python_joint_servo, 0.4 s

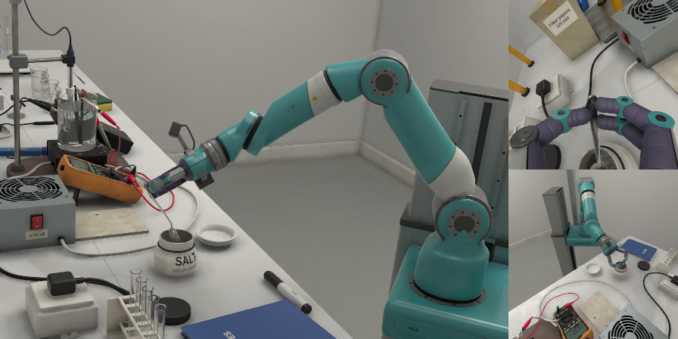R joints 79 30 98 94 35 -10, 276 -543 1039, 62 -64 -45, -78 -43 -46, 4, tips 0 -9 107, 10 8 110, -10 8 109. Torso joints 526. Camera 1486 40 1592, -89 -28 -35, -33 94 9
arm.servo_j([1.383, 0.527, 1.715, 1.644, 0.611, -0.166])
arm.gripper.move(0.004)
arm.move_thumb(0.000, -0.009, 0.107)
arm.move_index(0.010, 0.008, 0.110)
arm.move_middle(-0.010, 0.008, 0.109)
torso.move(0.526)

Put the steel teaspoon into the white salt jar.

arm.servo_j([1.385, 0.570, 1.732, 1.650, 0.630, -0.161])
arm.gripper.move(0.000)
arm.move_thumb(0.000, -0.004, 0.104)
arm.move_index(0.010, 0.004, 0.107)
arm.move_middle(-0.010, 0.003, 0.106)
